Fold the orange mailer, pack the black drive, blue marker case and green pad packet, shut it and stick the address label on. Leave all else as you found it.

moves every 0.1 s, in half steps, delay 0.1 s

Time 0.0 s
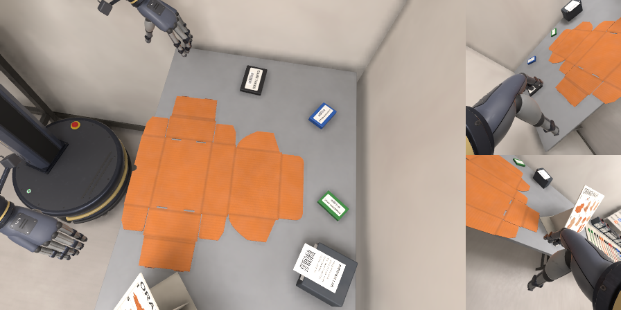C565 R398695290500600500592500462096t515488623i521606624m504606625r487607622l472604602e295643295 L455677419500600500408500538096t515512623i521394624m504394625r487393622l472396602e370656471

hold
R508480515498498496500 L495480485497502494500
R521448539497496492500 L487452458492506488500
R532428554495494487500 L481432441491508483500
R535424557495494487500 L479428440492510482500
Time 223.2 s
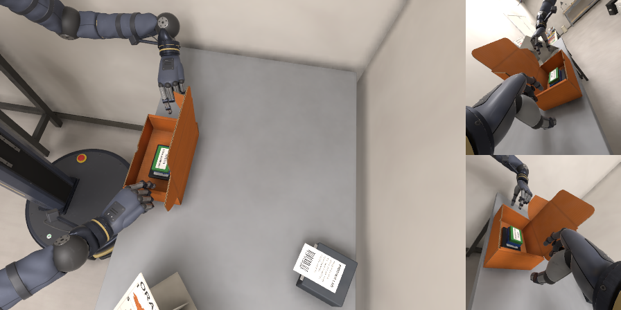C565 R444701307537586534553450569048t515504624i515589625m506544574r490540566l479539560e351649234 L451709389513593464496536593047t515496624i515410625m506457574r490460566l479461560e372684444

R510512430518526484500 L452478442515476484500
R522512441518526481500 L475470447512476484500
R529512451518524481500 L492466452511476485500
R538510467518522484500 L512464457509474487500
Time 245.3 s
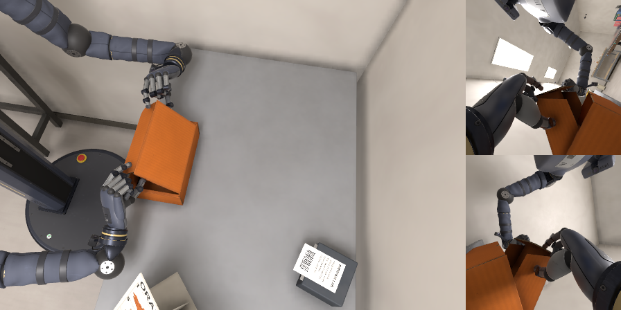C565 R437696326553517583451427547027t515519624i515579625m507544566r490540559l479540554e353680269 L449693376511526404555579527048t514496625i515410625m506457574r490460566l479461560e386683431

R489528503489492479500t501497500m500500502r500501501l500500501 L483526503499508475500e507492525
R494518503492494488500t501497500i501499500m500500503r500500502l500500502 L483528503499506475500e506494514
Rm500500503r500500503l501499502 L486528503499506477500t502498500e503496506
Rt500498500m500500503l501499502 L492518500499504486500
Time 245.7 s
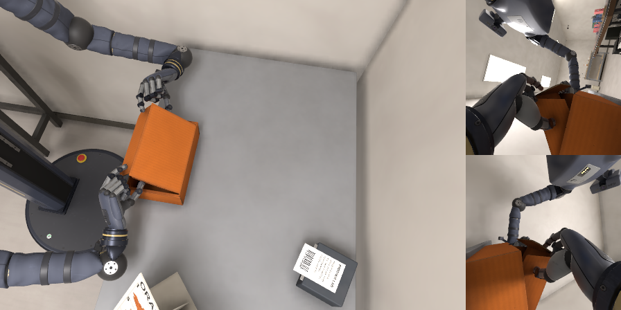C565 R435700326552516584442435548031t515516624i515581625m507544569r490541561l479540556e355680269 L446699377511523403570567524048t514496624i515410625m506457574r490460566l479461560e387682435

Rr500500502l500499502 L497506500501502496500t502499501
Ri500498500m500500502 Lt502499501
Rr500500502l500500501
hold
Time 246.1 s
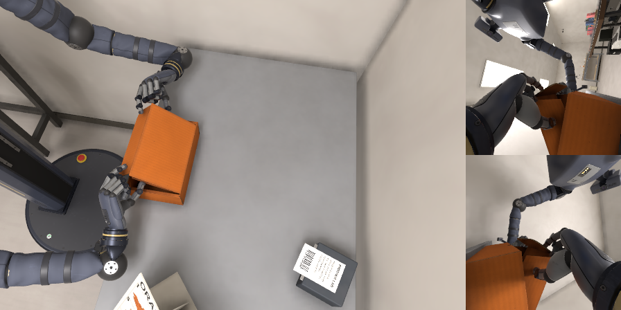C565 R435700326551516584442435548032t515515624i515581625m507544572r490540564l478539558e355680269 L445700377511524403572565524047t515496624i515410625m506457574r490460566l479461560e387682435

Ri500499500m500500501 L502500504
Rt500499500l500500501 L500496527
L496492548502496504500t502499500e490490546
L496490548505490515500t501500500e475492553
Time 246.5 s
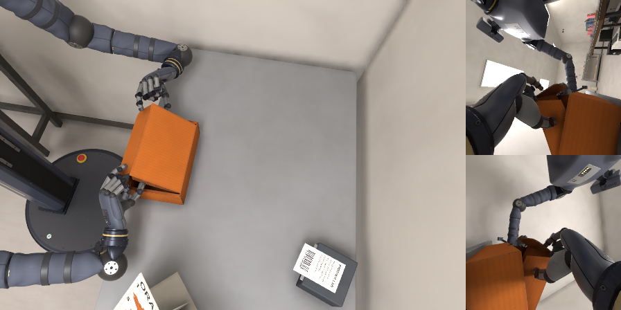C565 R436700326551516584442435548034t515514624i514582625m507544573r491541565l478539558e355680269 L445699382511525404571566525047t516495625i515410625m506457574r490460566l479461560e386681439

Ri501497500 L497488535509484525500t499500500
L499486521511482529500
L502484513508482529500
L505482507508482529500
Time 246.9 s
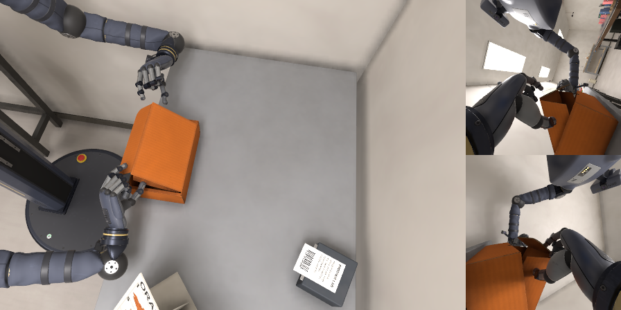C565 R436700326552516584442435548035t515513624i515582625m507544573r491541565l478539559e355680269 L445696388517534408552577538047t515495625i515410625m506457574r490460566l479461560e378681446

L507482504511482529500
L510482498511482529500
L511482494510480528500e470504505
L514484491510480528500
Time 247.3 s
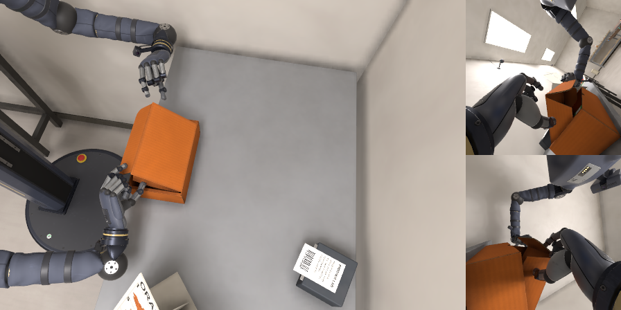C565 R436700326552516584442435548035t515513624i515582625m507544573r491541565l478539559e355680269 L447693388521546413528582550047t515495625i515410625m506457574r490460566l479461560e371682449

L514486488510482531500
L517488488511482529500
L518490487510480528500
L516494485510480528500
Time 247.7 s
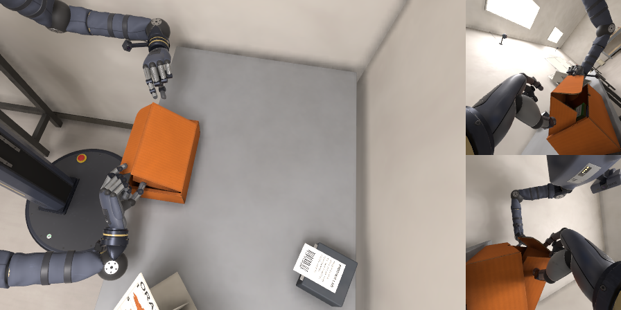C565 R436700326552516584442435548035t515513624i515582625m507544573r491541565l478539559e355680269 L451690386521557420502581558047t515495625i515410625m506457574r490460566l479461560e368681451

L516498485511482529500
L519500485511482529500
L521502486511480529500
L518506487511480529500
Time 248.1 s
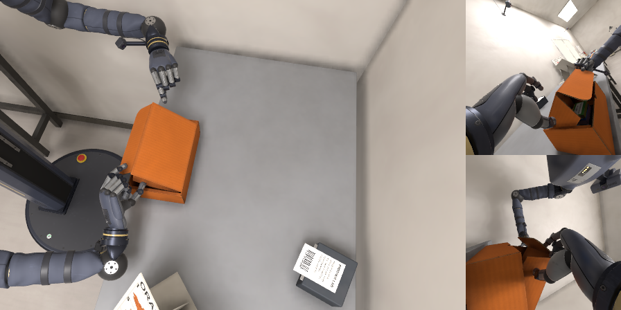C565 R436700326552516584442435548035t515513624i515582625m507544573r491541565l478539559e355680269 L455691383517567428475574563047t515495625i515410625m506457574r490460566l479461560e368679454

L517510488511482529500
L517512488511482529500
L517514488510482528500
L515516490510482528500
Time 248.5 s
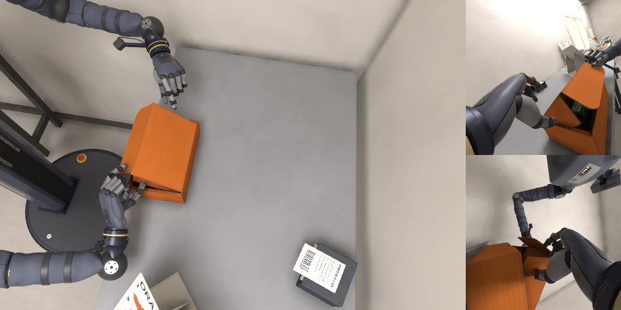C565 R436700326552516584442435548035t515513624i515582625m507544573r491541565l478539559e355680269 L458694380511576435452561563047t515495625i515410625m506457574r490460566l479461560e371677458

L514516491511482529500
L511516491512480528500e523480519
L508516491512480528500
L507516490511482529500
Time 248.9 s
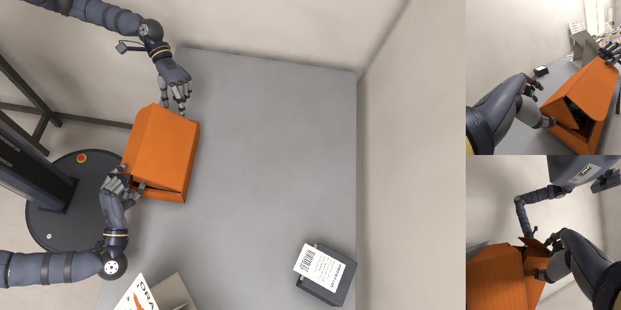C565 R436700326552516584442435548035t515513624i515582625m507544573r491541565l478539559e355680269 L460698379501583444430540558047t515495625i515410625m506457574r490460566l479461560e376673461

L505516488510482528500
L501518482508486521500
L496522477505492513500
L494524486499496501500
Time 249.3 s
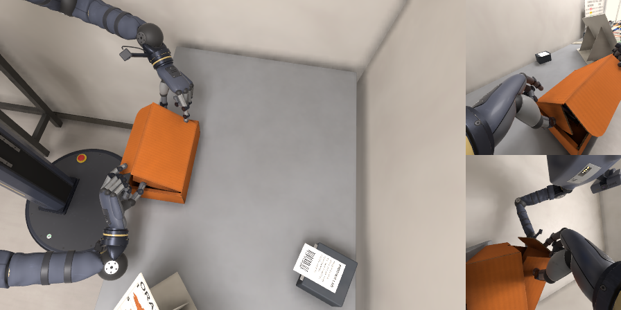C565 R436700326552516584442435548035t515513624i515582625m507544573r491541565l478539559e355680269 L460702375494585447420528554047t515495624i515410625m506457574r490460566l479461560e379674459

R499500499 L493524496494500492500
R494496492 L492524500491502489500
R488494483 L493522502493502490500t501500500
R486492479 L494518503495500493500
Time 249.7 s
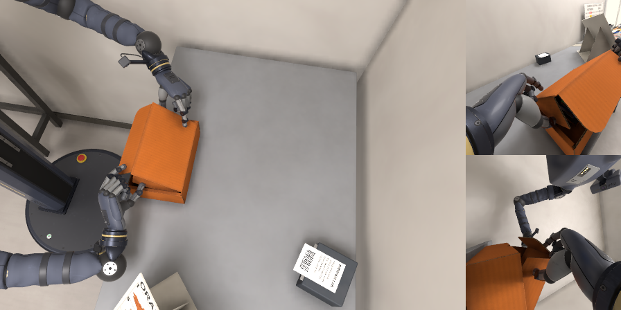C565 R434699324552517584442435549034t515513624i515581625m507544573r491541565l478539559e354680268 L459705375500582443423536553045t518493624i515410625m506457574r490460566l479461560e375675458

R485490478 Lt498502500
R486486474t500492500i500508500m500500502r500500501l501500501 Lt497504500
R486482468t500491501i500511500 Lt496506500
R485478467t500492500i500510499l500500501 Lt495506499
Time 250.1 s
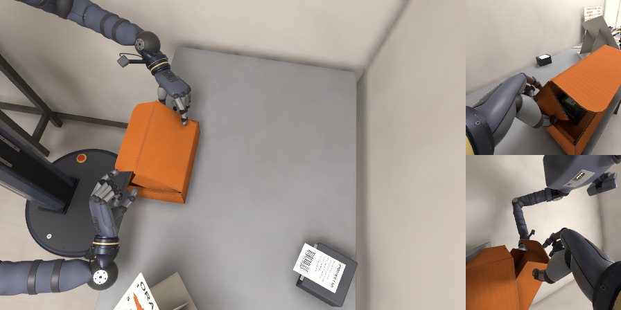C565 R431696319552517584442435549043t515508624i515588626m507544574r491541565l479539559e349678263 L459705376500582443423537552044t519492624i515409625m506457574r490460566l479461560e374675459

R485480469i500503500 Lt494507500i500502501
R492488482i500499500
R500496494 Lt494507500
Lt493508499i500502500
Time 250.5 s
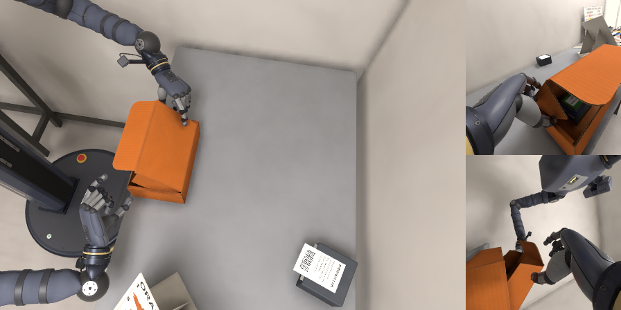C565 R428693315552517584442435549047t515504624i515590625m506544575r491541566l478539560e347677260 L459705376500582443423537552045t518493625i515410626m506457574r490460566l479461560e375675459

Ri500499500 Lt492508499
Lt495500500i500502500
L497516494t497495500i500506500m500500497r500500498l500500498e484520477
Lt497496500i500504500r500500497l500500497e473534453
Lt497497500m500500497r500500497e467540439
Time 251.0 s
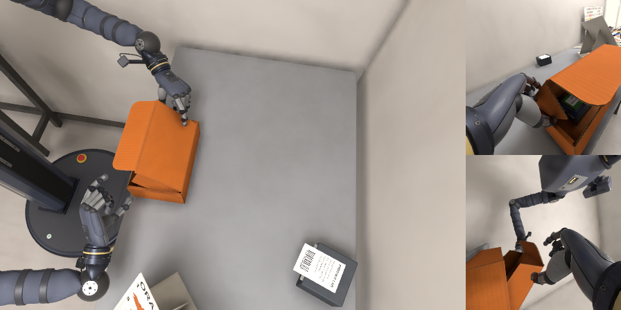C565 R429693315552516584442435548047t515504624i515589625m506544575r491541566l478539560e347677260 L459706375500582443423537552042t518491625i515411625m506456572r490460564l479461558e372679454

Lt498500500i501502501m500500497r500499498l500499498e469536436
Lt497502500m500500499e473532435
L497510500i500501500e479526440
Lt497503500i500501500m500500501r500500501l500500501e489514465
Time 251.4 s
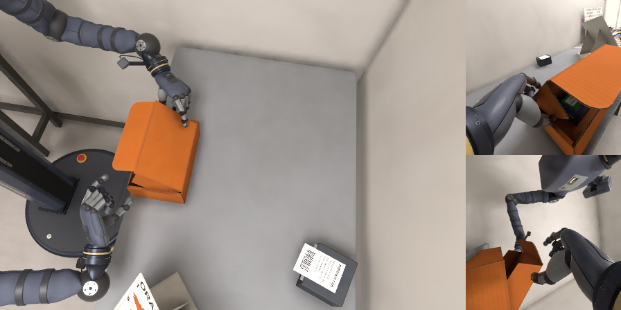C565 R429693315552516584442435548047t515504624i515589625m506544575r491541566l478539560e347677260 L459706375501581442423538552041t518489625i515410626m506457570r490459562l479460556e367685441

Lm500500502
Lt497504500
Lr500500501l500500501
Lm500500501
R492492503500506503500e477504504 Lr500500501
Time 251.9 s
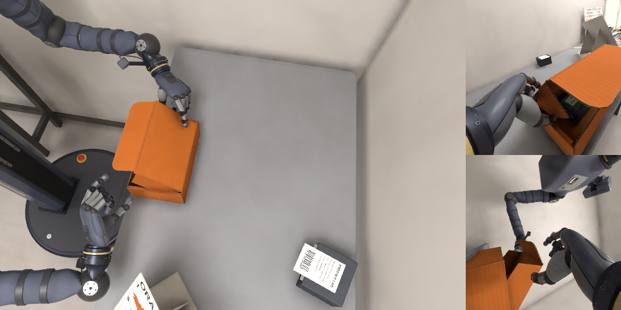C565 R429693315552516584442435548047t515504624i515589625m506544575r491541566l478539560e347677260 L459706375501582442423537552041t518489625i515409625m506457572r490460564l478460558e367686440

R471474511502518507500e429504497 Li500501500m500500501
R455464519505528510500 Ll501500501
R461468524505530513500
R476482529506532514500 Lr500500501
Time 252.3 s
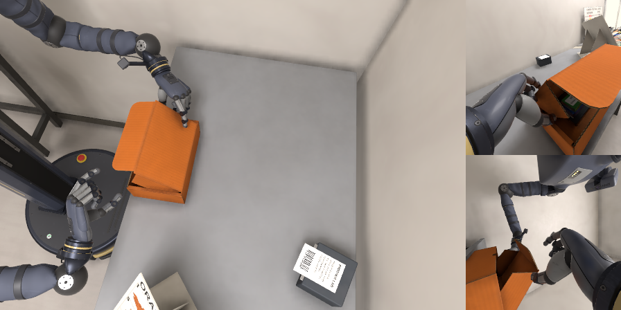C565 R422687318564519574456430556047t515504624i515589625m506544575r491541566l478539560e329677260 L459706375501582442423537552041t518489625i514408625m506457573r490460564l479460558e367686440

R487494534506532514500
R495502541508532515500
R499506545510530515500
R502508548510530515500
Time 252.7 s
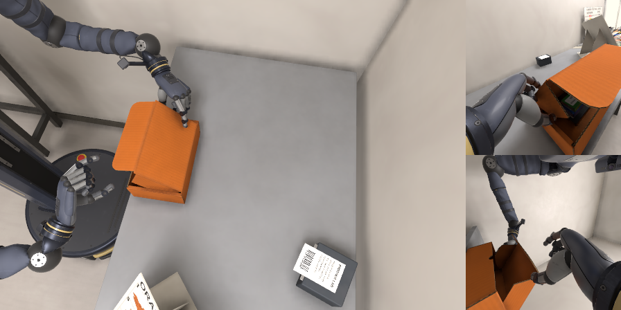C565 R421687326577524559478423560047t515504624i515589625m506544575r491541566l478539560e316679267 L459706375501582442423537552041t518489625i514408625m506457573r490460565l479460559e367686440

R506510552509530517500
R511510553509530517500
R512510555509528519500
R515510557511528521500
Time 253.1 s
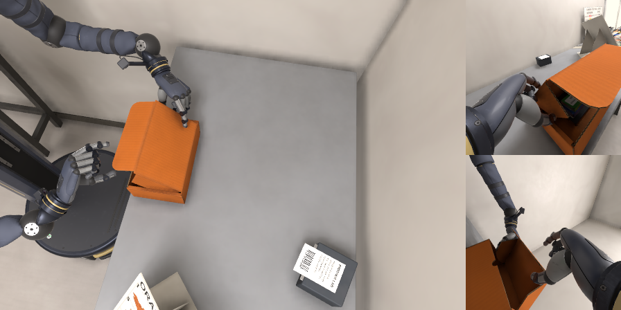C565 R423689337585531542502418557047t515504624i515589625m506544575r491541566l478539560e308682280 L459706375501582442423537552041t518489625i514408625m506457573r490460565l479460559e367686440

R518508560511526521500
R518506560509524522500
R518502560509522525500
R519498559510522528500
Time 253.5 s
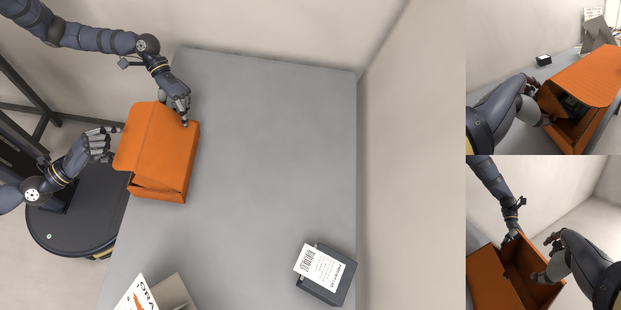C565 R426691350585544529527416548047t515504624i515589625m506544575r491541566l478539560e307684293 L459706375501582442423537552041t518489625i514408625m506457573r490460565l479460559e367686440

R519492556510520528500
R516486553508518529500
R515480549507516531500e564516481
R510476542505514532500e576516483
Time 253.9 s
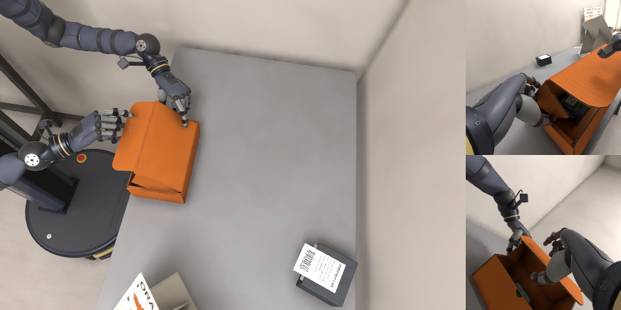C565 R430688361577560521551422537047t515504624i515589625m506544575r491541566l478539560e317687295 L459706375501582442423537552041t518489625i514408625m506457573r490460565l479460559e367686440

R506474535503512535500e571514503
R501470531500510535500e562512524
R497466527500508535500
R494466519500508535500
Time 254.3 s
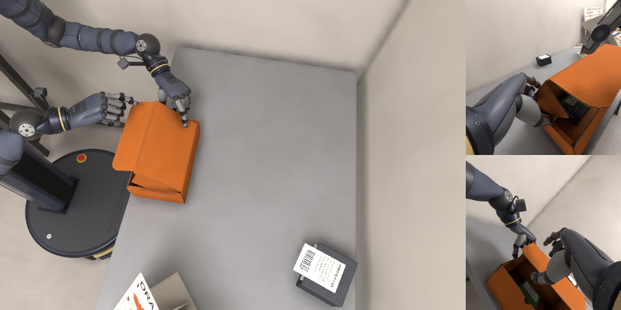C565 R429683368561578516572438531047t515504624i515589625m506544575r491541566l478539560e330690299 L459707375501582442423537552041t518489625i514408625m506457573r490460565l479460559e367686440

R489470509497508535500
R485478502496508534500e539500552
R484488494496510534500e542498534
R482504484494510533500e544498511
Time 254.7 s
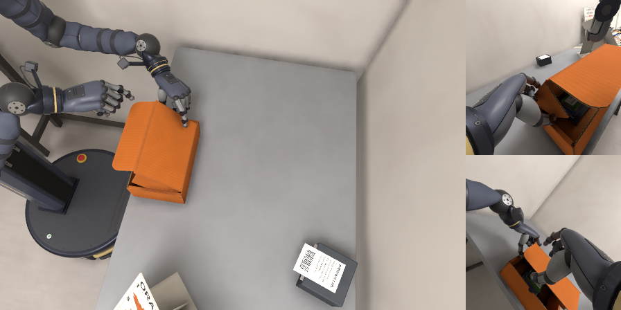C565 R425678368540591511587459527047t515504624i515589625m506544575r491541566l478539560e338690309 L459707375501582442423537552041t518489625i514408625m506457573r490460565l479460559e367686440

R481528477494512530500e535498489
R485542478495512526500e516500485
R499542486
R508538494499502504500
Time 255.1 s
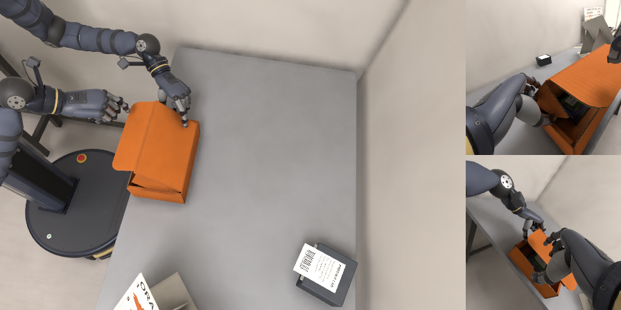C565 R422686364524597505594475522047t515504624i515589625m506544575r491541566l478539560e342690307 L459707375501582442423537552041t518489625i514408625m506457573r490460565l479460559e367686440

R507528498
R507522498
R508524500501500496500
R513530498502500491500
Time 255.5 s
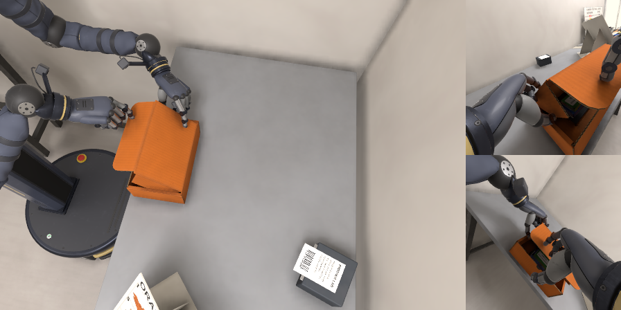C565 R424691364525597506594474522047t515504624i515589625m506544575r491541566l478539560e340690304 L459707375501582442423537552041t518489625i514408625m506457573r490460565l479460559e367686440

R514532497504500487500
R517532497502500486500i500501500
R520530496502500486500
R523528496504500487500i500502500
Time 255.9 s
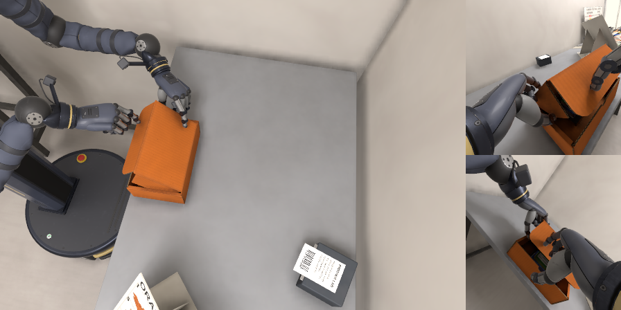C565 R427697363535593508591465521047t515504624i515588625m506544575r491541566l478539560e337690299 L459707375501582442423537552041t518489625i514408625m506457573r490460565l479460559e367686440

R525526496504500487500
R523522496502500489500
R513512498
R507506498i500505500
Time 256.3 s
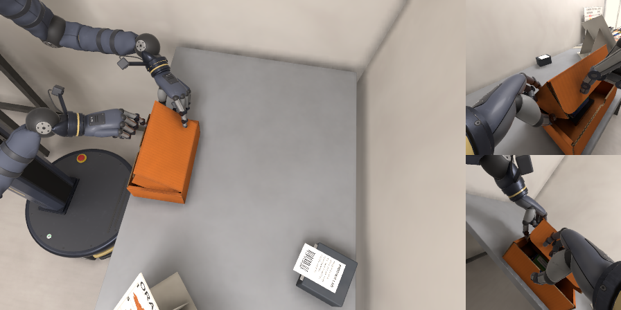C565 R431701363542590510588457521045t515504624i516586625m506544575r491541566l478539560e335690297 L459707375501582442423537552041t518488625i514408625m506457573r490460565l479460559e367686440

R507504498500500500500
Ri499507500
hold
R504508498i499509499 L500508503501500501500
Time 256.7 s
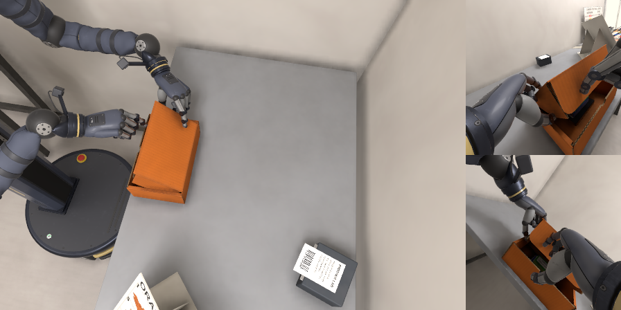C565 R431701363543590510587456521045t515504624i515586626m506544575r491541566l478539560e335690297 L459707375501582442423537552041t518488625i514408625m506457573r490460565l479460559e367686440

R501518499i499509499 L502508504503500503500
R499524499500502500500i499509499 L500508506504498504500
R499524499i499508499 L497510506505498507500
R499522499 L493510505506500508500
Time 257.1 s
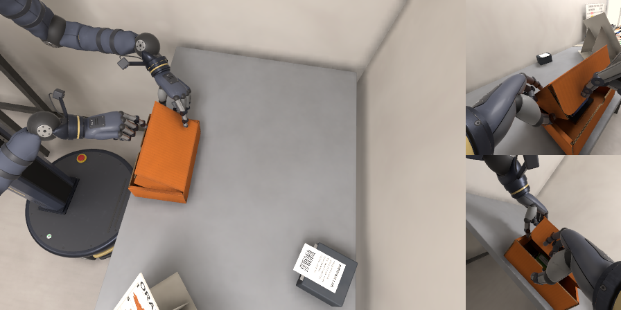C565 R430704363544589510587455520047t515504624i515589626m506544575r491541566l478539560e333690296 L459707375499583444421534551040t518487625i515407625m506457573r490460565l479460559e367686440

R500520500i499507499 L493510505506500508500
R500518500 L494510503506500508500
R503514500 L494510503506500508500
R503510500 L493510505506500508500
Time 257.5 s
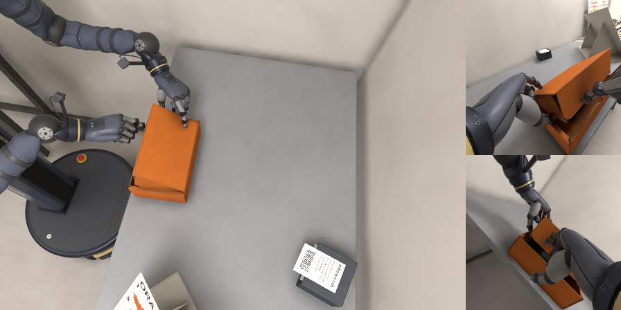C565 R429708363544589510587455520048t515504624i515590625m506544575r491541566l478539560e331690296 L457707376495585447419528552041t518487625i515405625m506457573r490460565l479460559e368685441

R503506500e507500495 L492512503506500508500
R503506500e507500495 L493512502506500508500
R503504500i500505499 L493514502507500510500
R500504500i500504499 L493514502507502510500
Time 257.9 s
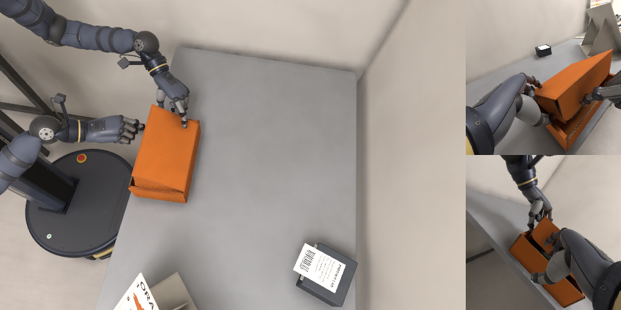C565 R428709363543590510587456520048t515504624i515591625m506544575r491541566l478539560e331690296 L457707376492586449417523551042t517487625i515403624m506457573r490460565l479460559e368685441

R500504500 L492516503506502511500
R500502500 L492516503506500511500
R497504500 L493518502509500511500
R496504502i499503500 L493518502509502511500
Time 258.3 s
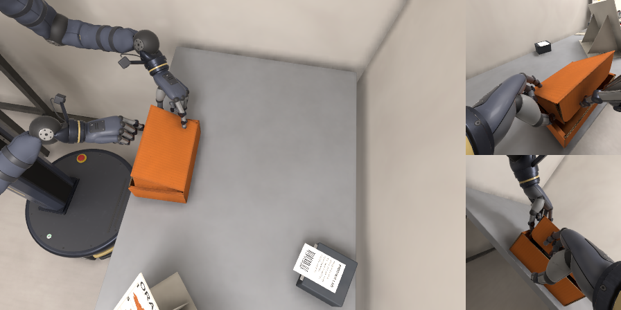C565 R428710363543590510587456520048t515504624i515590625m506544575r491541566l478539560e330690296 L456708376489586451416518551044t517488625i515402624m506457573r490460565l479460559e369685441

R496506502 L493520502509502514500
R499506501 L493520502508502512500
hold
R503500500
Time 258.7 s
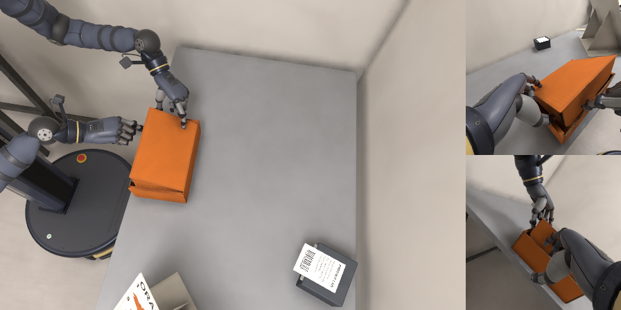C565 R426711363543590510587456520047t515504624i515589625m506544575r491541566l478539560e329690296 L456708376485587453416514552044t517488625i516402624m506457573r490460565l479460559e371685441

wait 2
L496520502507502510500
L497522500509502514500
L497522500510504515500t498506500i499509502
L496524499510504515500
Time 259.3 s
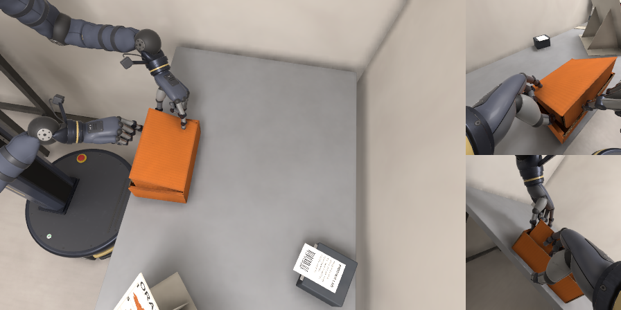C565 R426711363543590510587456520047t515504624i515589625m506544575r491541566l478539560e329690296 L456708376483587454415510552044t517489625i516402624m506457573r490460565l479460559e373684441

hold
L496524499507502510500t499499500i499512501r500500499
Lt499494500i499516501m500500498r500500497l500500498
Lt500488499i500522500m500500497
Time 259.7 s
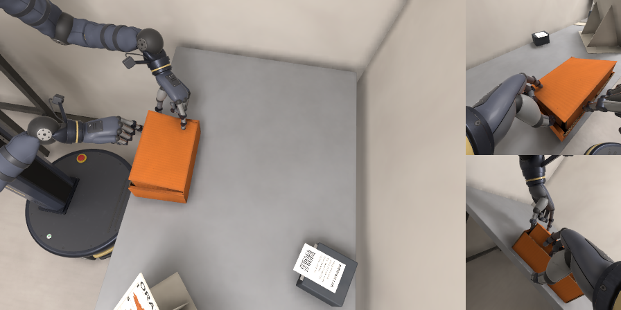C565 R426711364543590510587456520046t515504624i515588626m506544575r491541566l478539560e329690296 L456708376480588456415507553047t516492625i517403625m506457573r490460565l479460559e374684441

R504496498i499507499 Lt500487499i500523501m500500497r500500497l500500498
R501480499500498503500 Lt500490499i499521501m500500497r499500497l500500498
R501462499499496504500 Lt500497500i499517501m500500497l501500498
R511452494497496506500 Lt500501500i498514501m500500497r500500497l501499498
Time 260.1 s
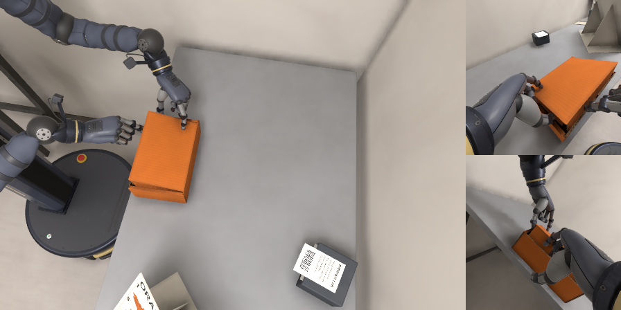C565 R426708363542590510588457521047t515504624i515589625m506544575r491541566l478539560e330690295 L456708376480588456415507553041t515487624i517405625m506456569r490460561l479460556e375684441

R526452489499494507500i500505499 Lt500502500i498512501m500500497r500499498l500499498
R539450484499494507500 Lt500504500i498510501m500499499
R543454483498494509500i500497500 Lt500505500i498509501m500500501r500499501
R545456481498494509500i500495501 Lt500505500m500500503r500500502l500501502
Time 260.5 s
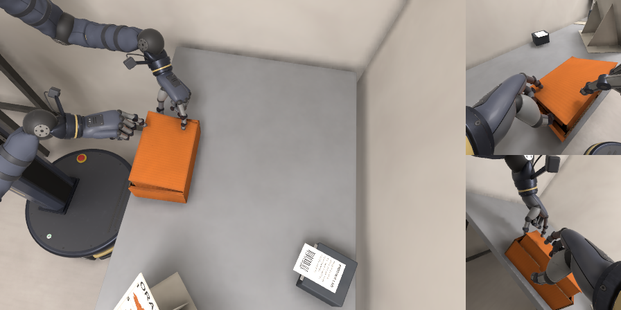C565 R431698361537592510589462525050t515504624i515594624m506544575r491541566l478539560e342690294 L456708376480588457416507553042t515488624i517405625m506456566r490459559l478459554e375684441

R549462480499492507500e582486470 Lt500506500i498508501m500500503r500500503
R553474478497492506500e587476456 Li498507501m500500503r500500503l501501503
R558486475496494507500e575474463 Lm500500503
R558498475498494509500 Lt500506500r500500502
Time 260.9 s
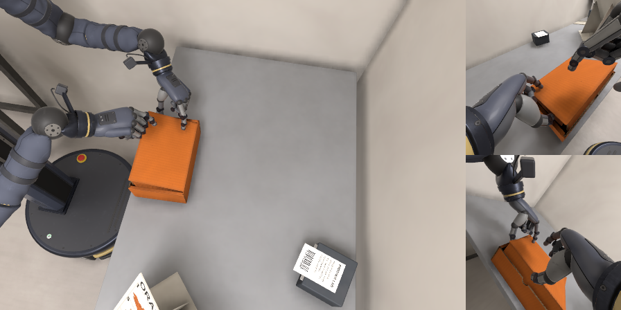C565 R442691357532594510589467531047t515504624i515590625m506544575r491541566l478539560e359685287 L456708376480588457416507553043t515489624i517405625m506456570r490459562l479460556e375684441

R556508478499494507500 Lm500500502l500500501
R545520484500496506500 Lr500501502l500500501
R528528490499496504500 L492522503t500506500m500500501l500500501
R508530497 L494512524
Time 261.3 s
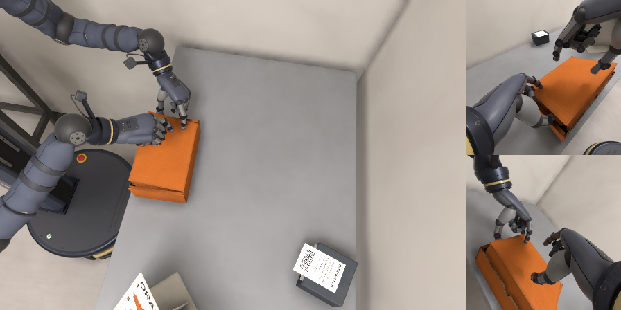C565 R452694353526596510590472535047t515504624i515589625m506544575r491541566l478539560e366682285 L456708376480588457416506553043t515489624i517405625m506456572r490460564l479461558e375684441

R497528500 L497500544m500500501l500500501
R492528503 L498484547
R490530505 L496470537t500502500m500500502r500500501l500500501
R490532502 L494464527i500500499
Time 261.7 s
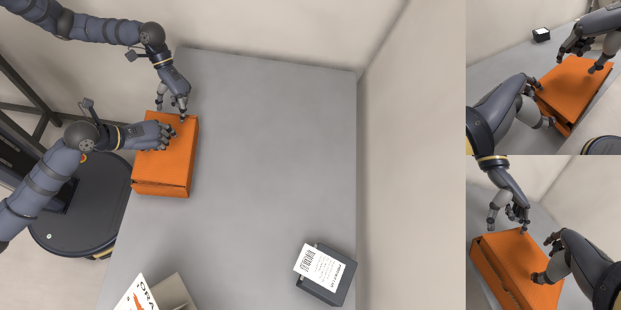C565 R451700353526596510589472536047t515504624i515589625m506544575r491541566l478539560e362684284 L455706384477588458416504554046t515495624i515411626m506456573r490460565l479461559e374682447

R493534499 L492468520t500501500i500499500
R494532500 L495482512i500499500
R496528502t501498501
R499516501 L500500503
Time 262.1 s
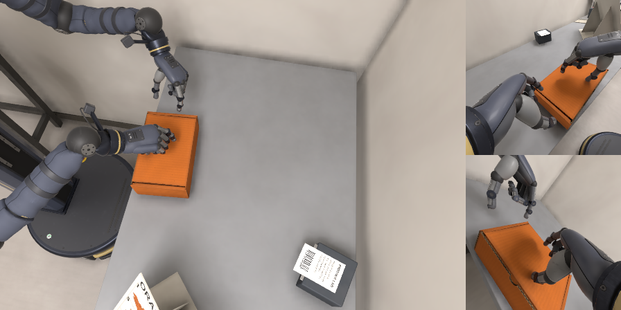C565 R450706353526596510589473536046t514506624i515589625m506544575r491541566l478539560e359685285 L454701388477588459416503554047t515496624i515411626m506456574r490460566l478461559e374681449

Le501504493
Rt502497500
hold
Rt502496499 L501500499
